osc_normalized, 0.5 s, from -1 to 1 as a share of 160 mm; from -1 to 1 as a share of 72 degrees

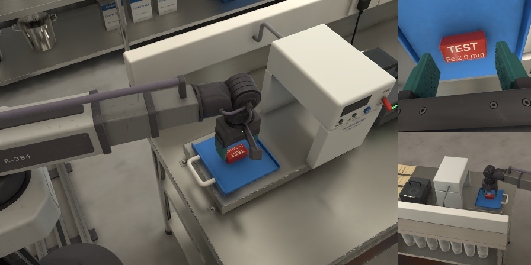R 588 -119 110, 0 0 -100, -100 0 0, 74. Camera 246 -565 838, 30 56 -77, 88 -47 0

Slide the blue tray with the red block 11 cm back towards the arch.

[-0.530, -0.006, 0.000, 0.000, -0.002, 0.001, 0.32]
